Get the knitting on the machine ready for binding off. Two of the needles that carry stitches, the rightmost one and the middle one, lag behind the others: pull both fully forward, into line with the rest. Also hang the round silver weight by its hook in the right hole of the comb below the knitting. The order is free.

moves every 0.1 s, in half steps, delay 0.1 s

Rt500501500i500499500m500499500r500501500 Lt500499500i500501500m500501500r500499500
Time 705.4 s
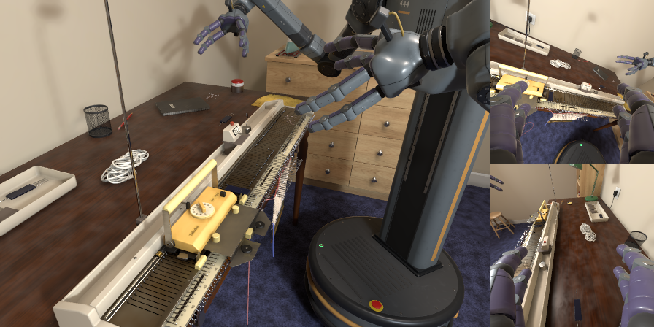C529 R479561566468552421408504539151t522413676i522587676m478587676r478413676e593583619 L538548406431545556539457582151t522588676i522412676m478412676r478588676e667581385

R501502496503494506500t500509500i500491500m500491500r500509500 L497504506499500499500t500491500i500509500m500509500r500491500
R504506490506482514500t500512500i500488500m500488500r500512500 L494510514496500499500t500488500i500512500m500512500r500488500
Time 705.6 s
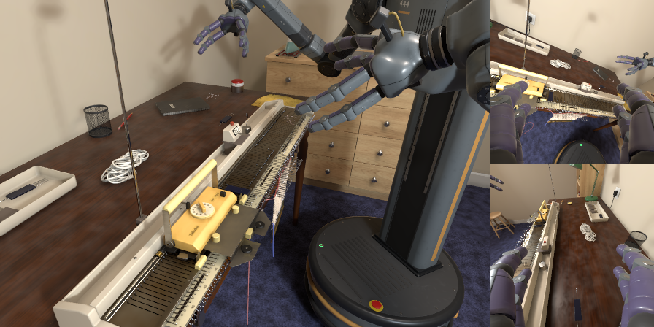C529 R479561566469552421408503538151t522413676i522586676m478586676r478414676e593583619 L538548406431545556539457582151t522587676i522413676m478413676r478587676e667581385

R508512483510466524500t500511500i500489500m500489500r500511500 L489518525494500497500t500489500i500511500m500511500r500489500
R510518476513454535500t500508499i500490499m500490499r500510499 L484528538492502494500t500492500i500511500m500511500r500489500
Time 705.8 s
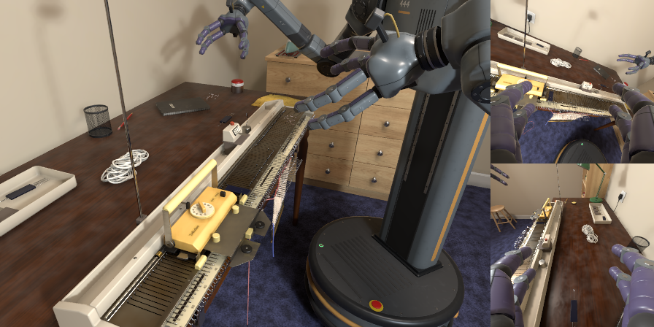C529 R480562565472552419405495530135t522423676i522577676m478577676r478423676e592583619 L537549408431547555538459583136t522577676i522423676m478423676r478577676e667581385

R511522472516446541500t500505500i500489500m500489500r500511500 L480538551487502493500t500495500i500511500m500511500r500489500
R514522469517440542500t500505500i500489500m500489500r500511500 L476544561484500493500t500495500i500511500m500511500r500489500
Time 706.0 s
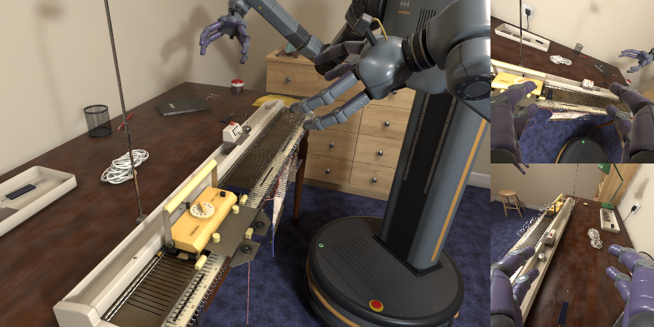C529 R482564562480553418403480510124t522428676i522571676m478571676r478429676e590583619 L535553413433551554538461584125t522573676i522428676m478428676r478572676e666580384

R516522467517438545500t500506500i500488500m500488500r500512500 L473550566484500490500t500494500i500511500m500511500r500489500
R516522465517438545500t500508500i500489500m500489500r500511500 L472550568483502489500t500493500i500511500m500511500r500489500e466490486
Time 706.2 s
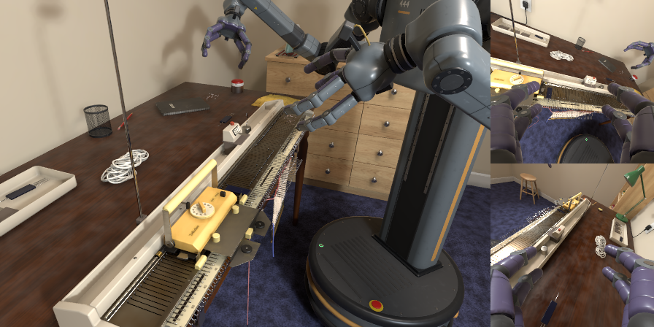C529 R484567558491556418408464486115t522430676i522564676m478564676r478436676e586581619 L532559420434556551537465586115t522570676i522435676m478435676r478565676e665579383

R516522465518440547500t500508500i500489500m500489500r500511500 L472550568482502490500t500492500i500504500m500504500r500496500e456496490
R517520463518440547500t500508500i500495500m500495500r500505500 L472550568483502492500t500492500i500505500m500505500r500495500e452500494
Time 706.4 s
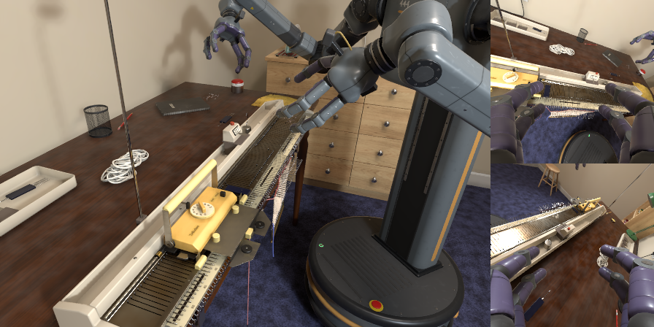C529 R486569554499561420422450462103t522436676i522557676m478557676r478443676e583579620 L529564427437562547536469588104t522565676i522442676m478442676r478558676e661578381

R518518462517438545500t500509500i500495500m500495500r500505500e475454528 L473550569484502490500t500491500e446504500
R518518462517438545500t500509500e477442534 L473550569484502490500t500499500i500506500m500506500r500494500e438508506
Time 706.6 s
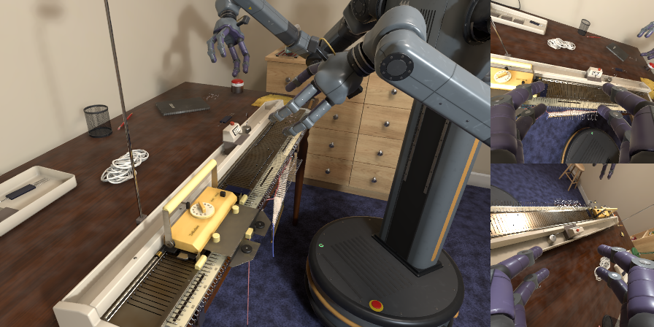C529 R488572550506566425443441443094t522441676i522554676m478554676r478446676e579578621 L526570435440567544536474590097t522560676i522443676m478443676r478557676e656578380

R518522462518440547500t500501500i500493500m500493500r500507500e477458520 L472548568483502492500t500488500i500524498m500524498r500476498e435510511
R518522462518440547500t500512499i500476497m500476497r500524497 L472550568483500492500t500497500i500501500m500501500r500499500e431512518
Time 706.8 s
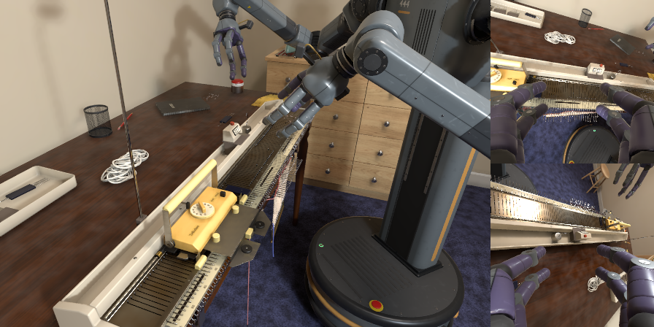C529 R490575546511573432470438428086t522446676i522552676m478552676r478448676e577571625 L523576442443572540536478591092t522558676i522447676m478447676r478553676e649578381

R520520460517440545500t500502500i500497500m500497500r500503500 L472550568484500490500t500491499i500508499m500508499r500492499e428514524
R521522459517440545500t500502500i500506500m500506500r500494500 L473550569484502490500t500503499i500488500m500488500r500512500e426514528
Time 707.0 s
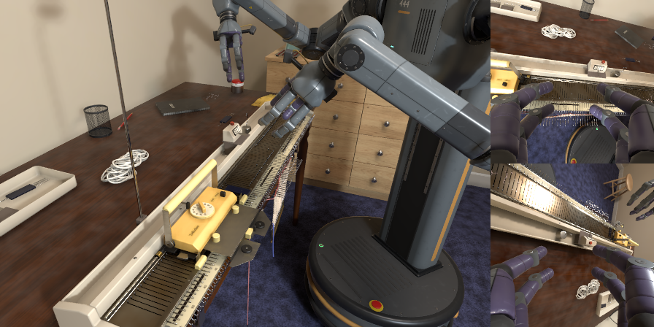C529 R491577543512578438492439421079t522447676i522545676m478545676r478455676e574568626 L520581448445575536535482592074t522551676i522458675m478458675r478542676e642580383

R521524459517440548500 L473550569482502490500t500503500e426512531
R523526460517440548500 L473550569482502490500e426510537
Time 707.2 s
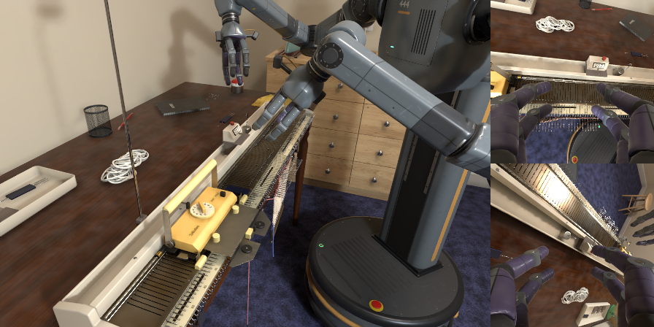C529 R494580538511585449528448419078t522450676i522546676m478546676r478454676e572565626 L516588457449580530535487593080t522551676i522452676m478452676r478548676e633581386

R524528459517440545500 L473546566484502490500e431508541
R524528459517440545500 L476544564486502492500e436506541
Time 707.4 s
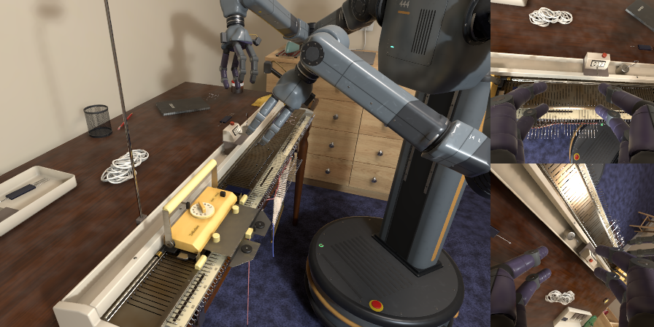C529 R497583534506590457555461426082t522449676i522550676m478550676r478450676e571563627 L513594465452584525535492593088t522554676i522447676m478447676r478553676e625582390

R521528462516442544500 L479540555487500493500e446504537
R521526465514446542500 L483532542489500494500e458502531
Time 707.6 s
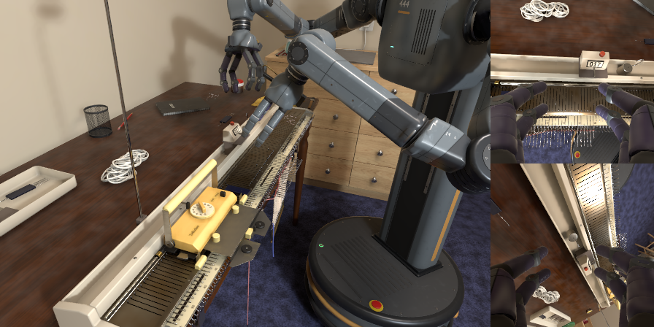C529 R499587530500593464576477440082t522449676i522550676m478550676r478450676e570560628 L511599471456587521536496593089t522554676i522446675m478446675r478554675e618583395

R518520470510458533500e504502501 L489520528492502497500
R513514482507472521500e504508499 L494512517496500499500
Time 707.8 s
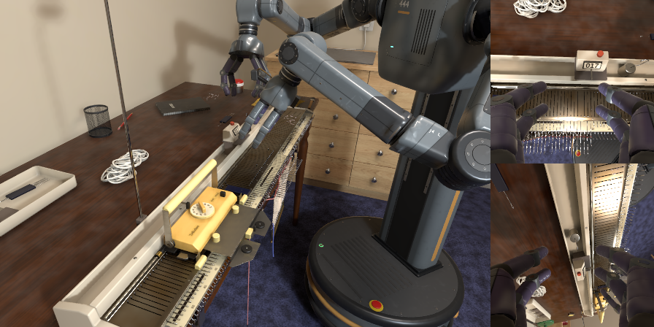C529 R501590526493595468589492455082t522449676i522550676m478550676r478450676e570557629 L509602475457589517536499593089t522554676i522446675m478446675r478554675e613583399

R506506489504486513500 L497506508
L499502501500500500500
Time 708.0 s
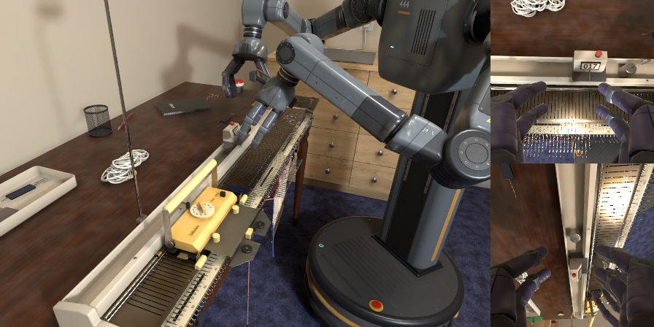C529 R502591524489595470593499463082t522449676i522550676m478550676r478450676e570558629 L509603477458589516536500593089t522554676i522446675m478446675r478554675e611583400

L500500500
R500500500499500499500
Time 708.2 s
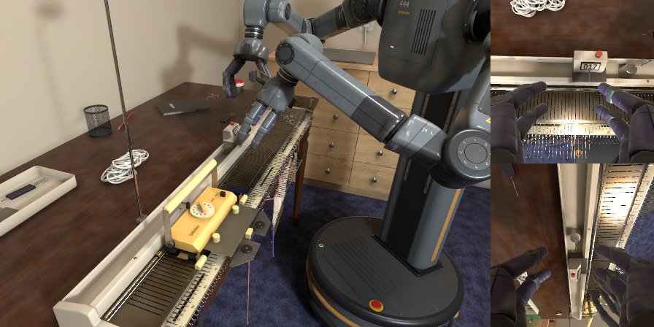C529 R502591524488595470593500464082t522449676i522550676m478550676r478450676e570557629 L508603477458589516536500593089t522554676i522446675m478446675r478554675e610583400

hold
Rt500501500i500499500m500499500r500501500
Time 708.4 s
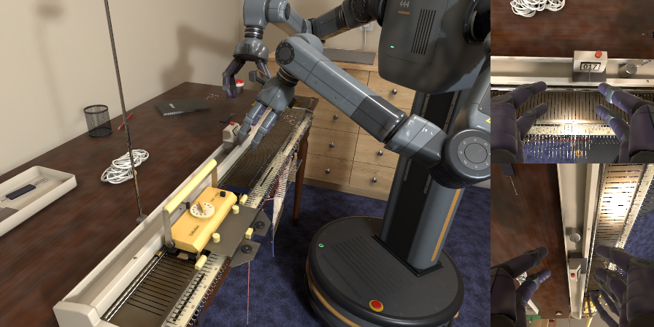C529 R502591524489595470593500464082t522449676i522550676m478550676r478450676e570558629 L508603477458589516536500593089t522554676i522446675m478446675r478554675e610583400

Rt500509500i500491500m500491500r500509500 L497512497
Rt500512500i500488500m500488500r500512500 L492530494
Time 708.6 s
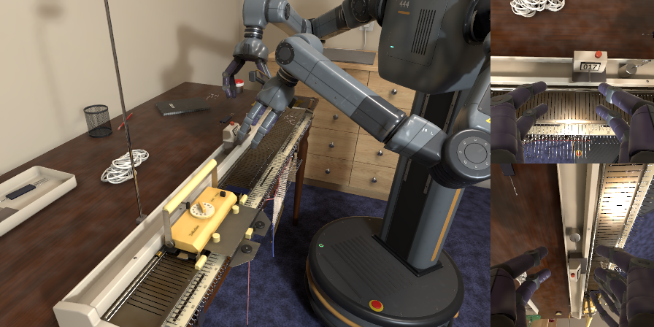C529 R502591524489595470593500464082t522449676i522550676m478550676r478450676e570558629 L508603477458589516536500593089t522554676i522446675m478446675r478554675e610583400

Rt500512500i500488500m500488500r500512500 L489538494
Rt500512500i500488500m500488500r500512500 L490538496
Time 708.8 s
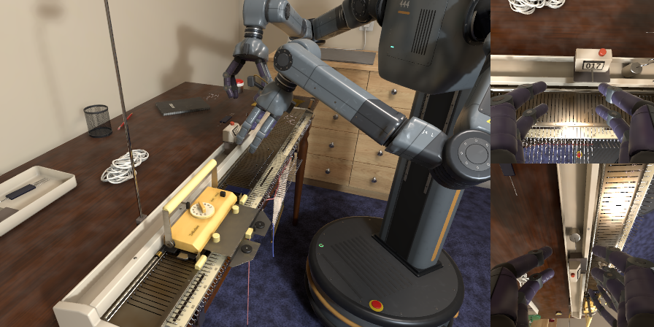C529 R502591524489595470593500464064t522459676i522542676m478542676r478458676e570558629 L507608476458589516536500593089t522554676i522446675m478446675r478554675e611584400

Rt500512500i500488500m500488500r500512500 L497534497
Rt500512500i500488500m500488500r500512500 L504528496
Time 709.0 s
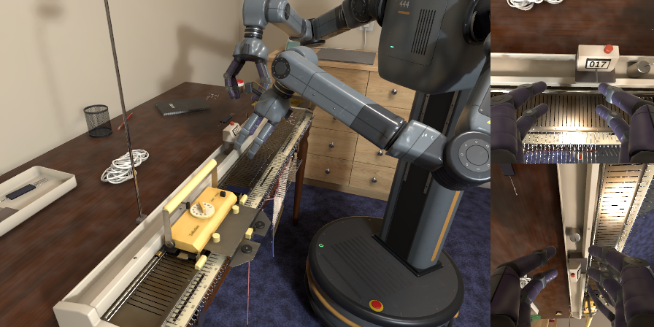C529 R502591524489595470593500464055t522463676i522537676m478537676r478463676e570558629 L506611476458589516536500593089t522554676i522446675m478446675r478554675e612584400

Rt500503500i500493500m500493500r500507500 L511518494500502500500
Rt500509498i500487497m500487497r500513497 L517508494
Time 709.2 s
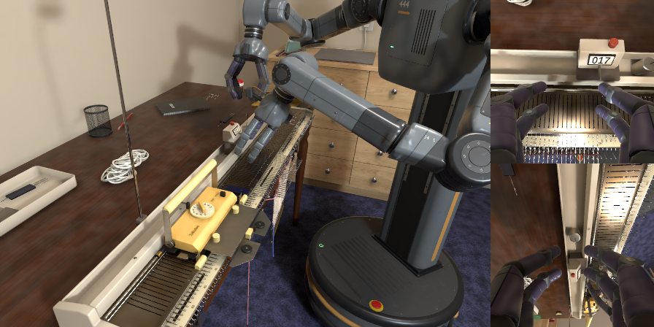C529 R502591524489595470593500464036t522473676i522528676m478528676r478472676e570558629 L507615475458589516536500593089t522554676i522446675m478446675r478554675e613585400

Rt500504500i500497500m500497500r500503500 L520502494500500500500e518506496
Rt500509498i500489497m500489497r500511497 L520500492
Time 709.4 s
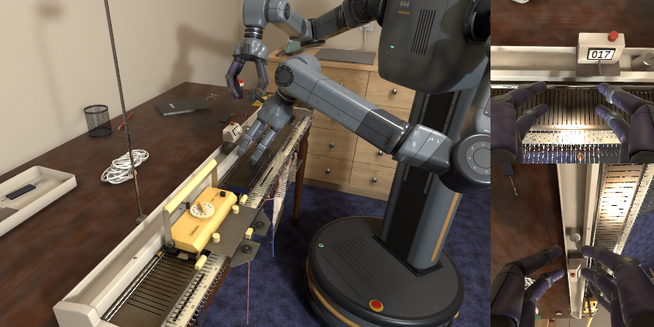C529 R502591524489595470593500464032t522474676i522525675m478525675r478475675e570558629 L508615475458589517537500593089t522554676i522446675m478446675r478554675e615585399

R500506497t500518493i500475490m500475490r500525490 L520500492m500500501
R500518492t500505499i500494499m500494499r500507499 L520500492r500500501
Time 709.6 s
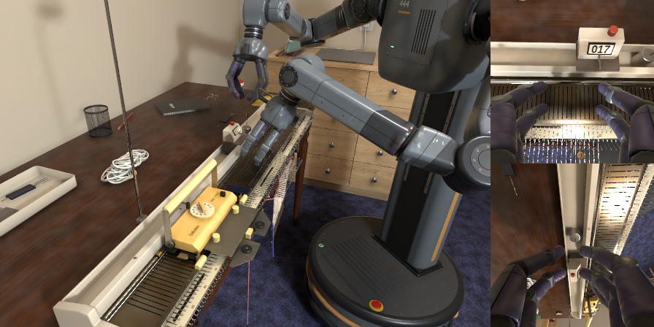C529 R502591524489595470593500464024t522479675i522521675m478521675r478479675e570558629 L511615474458589516536500593089t522554676i522446675m478446675r478554675e617586398

R500524486t500493503i500509504m500509504r500491504 L516500493
R500524486
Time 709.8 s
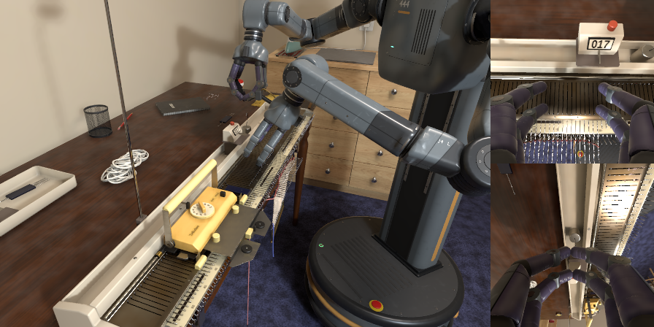C529 R502594523489595470593499464002t522488672i522509671m478510671r478490671e570557629 L513615473458589516536500593089t522554676i522446675m478446676r478554676e619586397

R500524486t500493502r500490503 L500494500
R500526486 L499480501
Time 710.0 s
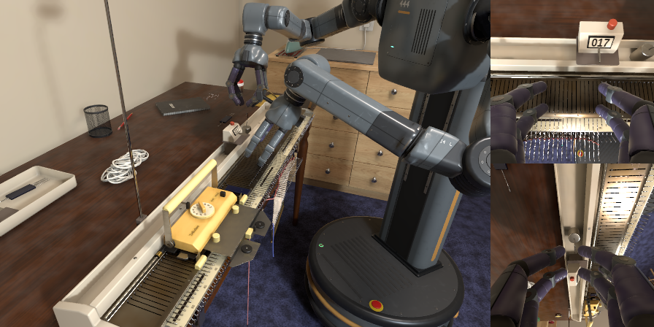C529 R502596522489595470593500464021t522479676i522519675m478519675r478481675e569557629 L514615473458589516536500593089t522554676i522446675m478446676r478554676e620586397

R499526484i500501500m500501500 L496464501
R500526486 L494454503
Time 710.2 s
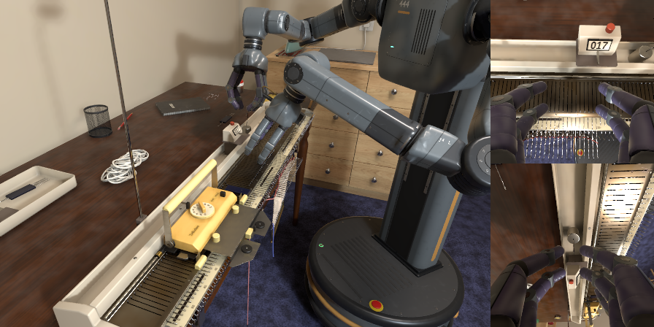C529 R502599520489595470593500464025t522478676i522522676m478522676r478478676e568556629 L513613473458589516536500593089t522554676i522446675m478446676r478554676e619585397

R500524486499500501500 L494458503
R500522486 L494468503e484496507
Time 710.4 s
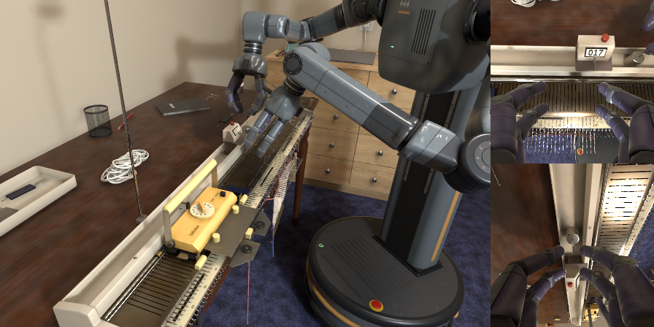C529 R501602518489595470593500464026t522478676i522522676m478522676r478478676e567556629 L513607473458589516536500593089t522554676i522446675m478446676r478554676e617584397

R501516490 L496480501
R501506496 L500492500
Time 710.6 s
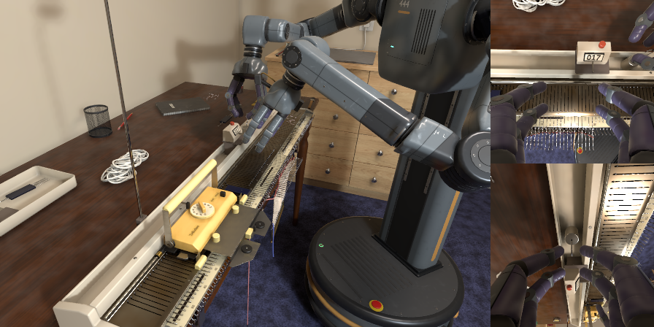C529 R501605517488595469593500464026t522478676i522522676m478522676r478478676e566557628 L512604473458589516536500593089t522554676i522446675m478446676r478554676e615583397

hold
hold
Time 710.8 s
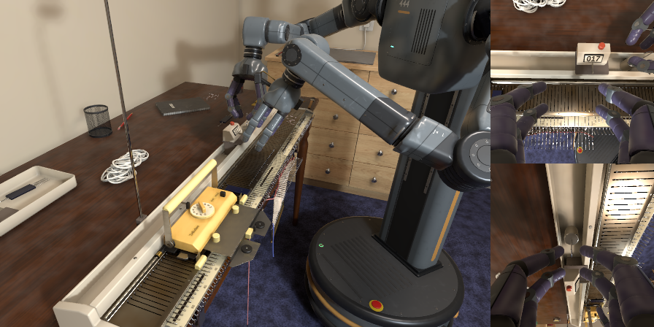C529 R501605516488594469593500464026t522478676i522522676m478522676r478478676e566557628 L512603473458589516536500593089t522554676i522446675m478446676r478554676e614583397

Ri500499500m500499500r500501500 Li500501501
R499500499t500505500i500495500m500495500r500505500 L503500500501500504500t500491500i500510501m500509500r500491500
L507502499504500510500t500488500i500512501m500511500r500489500
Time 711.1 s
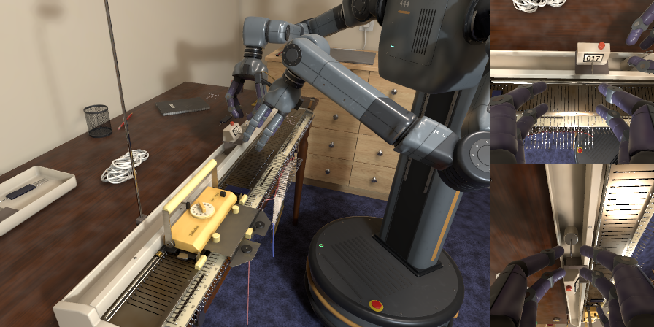C529 R502605516488594469593500464026t522478676i522522676m478522676r478478676e566557628 L512603473458589516536500593089t522554676i522446676m478446676r478554676e614583397

Ri500495500m500495500r500505500 L514504497507500516500t500488500i500512500m500511500r500489500
Rt500505500i500495500m500495500r500505500 L518504496507500521500t500488500i500512500m500512500r500488500
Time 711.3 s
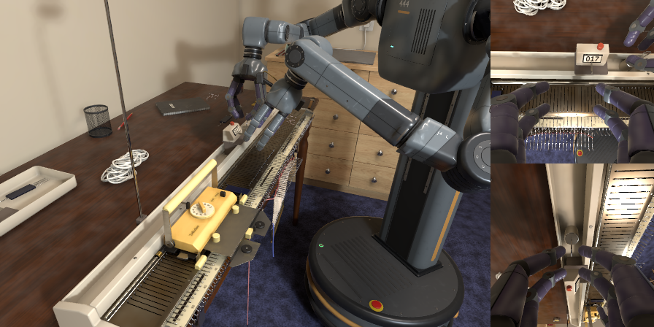C529 R501605516488594469593500464019t522481676i522519676m478519676r478481676e566557628 L513603473455588518536500593075t522547676i522453676m478452676r478548676e617584396

Ri500495500m500495500r500505500 L521504496510498527500t500499499i500502499m500502499r500498499
Rt500504500i500495500m500495500r500505500 L524506496513498530500t500495499i500508499m500508499r500492499
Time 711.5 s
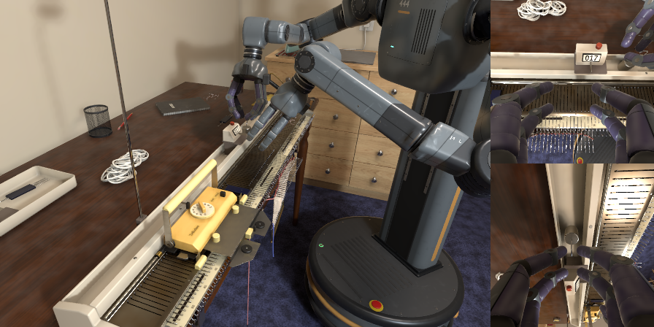C529 R501605516488594469593500464014t522483676i522517676m478517676r478483676e566557628 L514604473448583520536500593062t522540676i522459676m478458676r478542676e623585394

Rt500505500i500495500m500495500r500505500 L527508496513500533500t500496500i500504500m500504500r500496500
Ri500495500m500495500r500505500 L528508494511500534500t500496500i500505500m500505500r500495500
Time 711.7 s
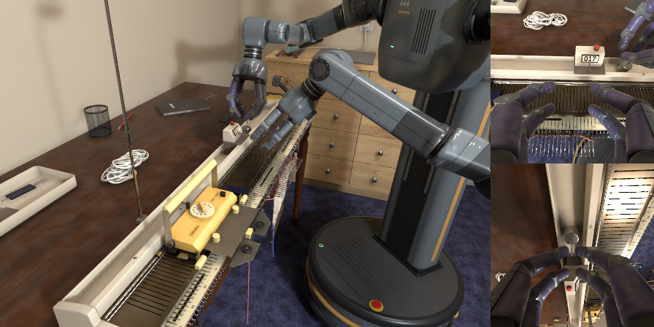C529 R501605516488594469593500464008t522486676i522514676m478514676r478486676e566557628 L517604473439576523535500594059t522539676i522461676m478460676r478540676e633586391

Rt500505500i500495500m500495500r500505500 L528508494511500534500t500499500m500502500
Rt500505500i500495500m500495500r500505500 L527508496514500534500t500494499i500510498m500510498r500490498
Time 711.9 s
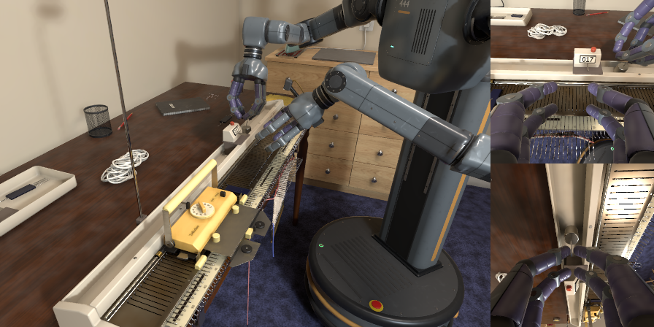C529 R501605516488594469593500464002t522489676i522511676m478511676r478489676e566557628 L519605472430567526535500594050t522535676i522465676m478464676r478536676e644585388

Rt500501500i500497499m500497499r500503499 L525508497514498534500t500498500i500501500m500502500r500498500
R500496500t500506498i500491496m500491496r500509496 L524508496511498534500t500496500i500506499m500506499r500494499
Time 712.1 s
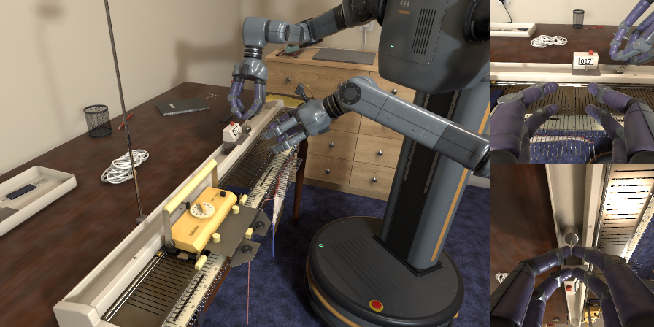C529 R501605516488594469593500464000t522491676i522509676m478509676r478491676e566557628 L522605472423556529535500594047t522534675i522468676m478466676r478533676e654583385

R500480500t500504498i500493497m500493497r500507497 L524508496513500533500t500502501i500496501m500497501r500503501e581494510
R500464500m500494498r500506498 L524508496511500531500e582506526
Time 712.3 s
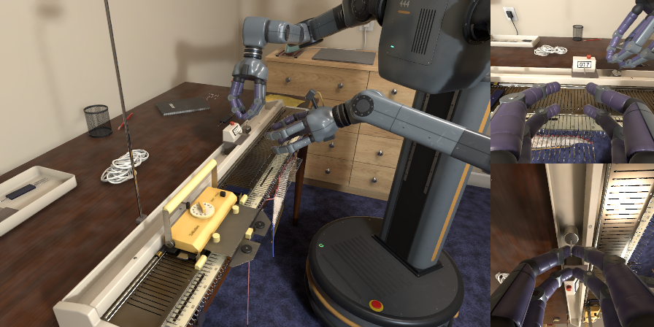C529 R501605516488594469593500464000t522492676i522508676m478508676r478492676e566557628 L524605472416545531535500594043t522532675i522470675m478469675r478531675e663582385

R500448500m500494498r500507498 L523508497511500528500r500504501e581520547
R500434500t500508496i500488495m500487494r500513494 L520508497510498527500e575524558
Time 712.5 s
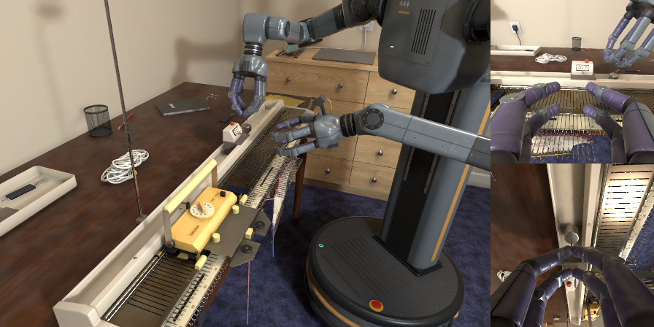C529 R501602516488594469593500464000t522493676i522506675m478508676r478492676e565557628 L526606471413536533535500594043t522532676i522470675m478469675r478531675e672582387

R504430490501506499500t500512494i500482491m500480490r500520490 L516508496508498525500i500499500m500499500r500501500e561518552
R507434473501512499500 L513508496507498521500
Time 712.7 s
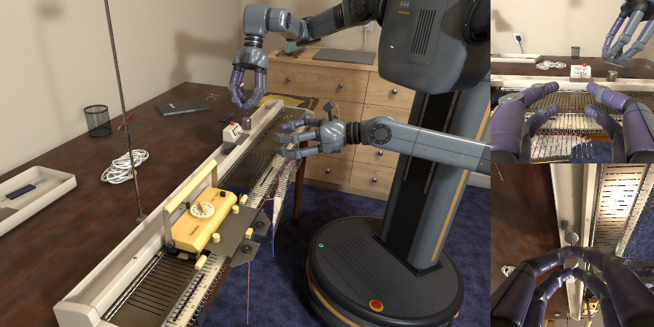C529 R501594516488594469593500464000t522493675i522506675m478508676r478493676e564555627 L529606471409523534535500594047t522533676i522467676m478467676r478533676e680584393

R513452451500522500500e455526458 L510508496506498514500
R520478432500532500500i500485492e451558433 L506504497504498510500
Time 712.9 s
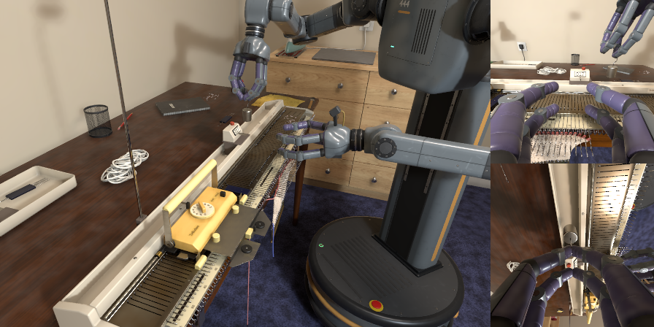C529 R502587514487595470592500460000t522495675i522504675m478507676r478493676e560554625 L531606471407515534535500594047t522533676i522467676m478467676r478533676e685585397

R524494419500540500500e446564415 L504502499501498507500
R528498407500550500500e441564392 L503502497501500504500
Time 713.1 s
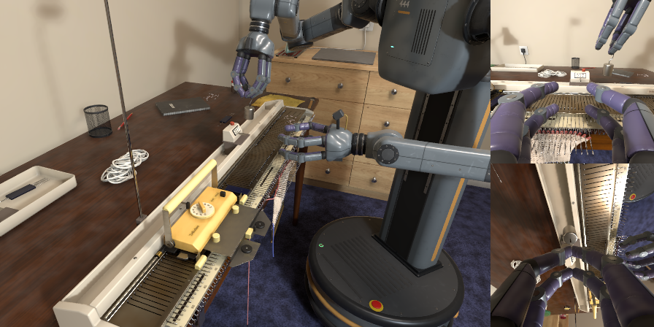C529 R504584509484595471588500452000t522495675i522504675m478507676r478493676e554560618 L532607471407511534535500594047t522533676i522467676m478467676r478533676e687586399

R533498397500556500500e438564370 L501502499
R534498395500558500500e444552361
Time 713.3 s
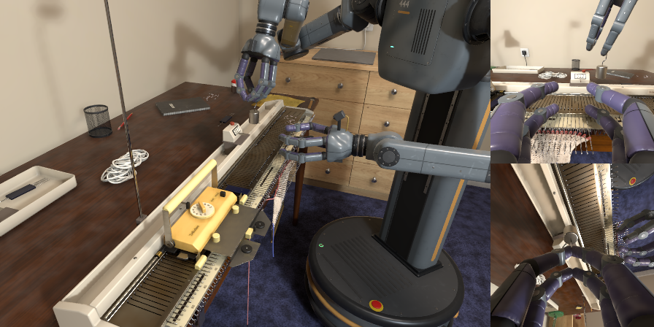C529 R506584499480595475579500438000t522495675i522504675m478507676r478493676e548568607 L532607471406509534534501594047t522533676i522467676m478467676r478533676e688586399

R533498402500556500500e445518380
R524498428499544501500e453486417
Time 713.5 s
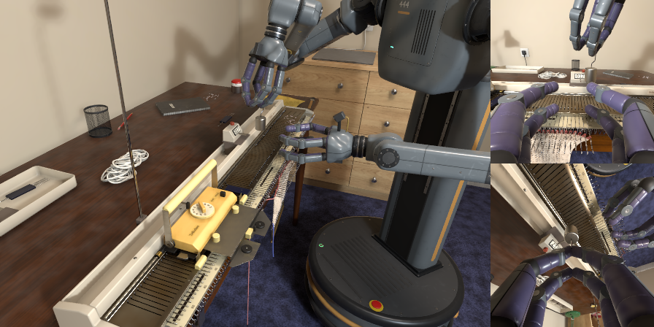C529 R510584485474595481559500419000t522495675i522504675m478507676r478493676e541574591 L532607471406508534534500594047t522533676i522467676m478467676r478533676e688586399

R516498456499528501500e466478452
R509498480499514499500e482486479
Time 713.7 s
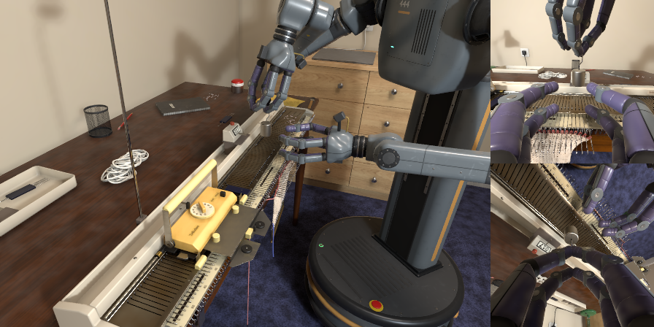C529 R513584476470595487543501410000t522495675i522504674m478507676r478493676e536572581 L532607470406508534534500594047t522533676i522467676m478467676r478533676e688586399

hold
hold
